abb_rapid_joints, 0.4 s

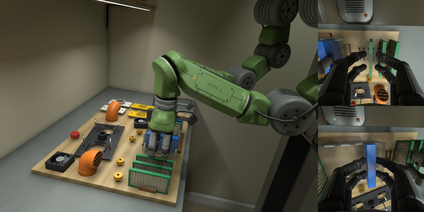R joints -31 -16 55 68 153 121 84, 415 76 84, 0 29 -96, 2 96 29, 17, tips 18 -17 146, 18 16 145, -18 16 145, -18 -17 146. L joints 1 -37 72 74 54 -140 -38, 406 200 102, 0 -1 -100, 2 100 -1, 20, tips 18 18 146, 18 -18 147, -18 -18 147, -18 18 146. Torso joints 805. Base. Camera 352 730 473, 12 -91 -39, -98 -17 10
T_ROB_R: MoveAbsJ [-31.1,-16.3,55.0,68.2,152.8,121.0,83.9], vmax, fine, tool0;
T_ROB_R: g_MoveTo 17.4;
T_ROB_R: Set_thumb [18.4,-17.3,146.0];
T_ROB_R: Set_index [18.4,16.2,145.5];
T_ROB_R: Set_middle [-18.4,16.2,145.3];
T_ROB_R: Set_ring [-18.4,-17.3,146.1];
T_ROB_L: MoveAbsJ [0.7,-37.2,72.0,74.0,54.3,-139.9,-37.9], vmax, fine, tool0;
T_ROB_L: g_MoveTo 19.9;
T_ROB_L: Set_thumb [18.4,18.1,146.3];
T_ROB_L: Set_index [18.4,-17.8,146.7];
T_ROB_L: Set_middle [-18.4,-18.3,146.9];
T_ROB_L: Set_ring [-18.4,17.6,146.3];
Set_torso [804.9];
Set_base [0.0,0.0,0.0];

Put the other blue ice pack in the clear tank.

T_ROB_R: MoveAbsJ [-31.1,-16.4,55.1,68.3,152.7,121.0,84.0], vmax, fine, tool0;
T_ROB_R: g_MoveTo 2.9;
T_ROB_R: Set_thumb [18.5,-0.6,138.9];
T_ROB_R: Set_index [18.4,-5.6,135.8];
T_ROB_R: Set_middle [-18.4,-4.1,137.2];
T_ROB_R: Set_ring [-18.4,6.3,135.7];
T_ROB_L: MoveAbsJ [0.4,-36.3,70.1,74.1,53.1,-138.3,-38.8], vmax, fine, tool0;
T_ROB_L: g_MoveTo 15.1;
T_ROB_L: Set_thumb [18.4,15.6,145.3];
T_ROB_L: Set_index [18.4,-12.8,144.7];
T_ROB_L: Set_middle [-18.4,-12.8,144.9];
T_ROB_L: Set_ring [-18.4,13.6,144.9];
Set_base [0.1,0.0,0.0];
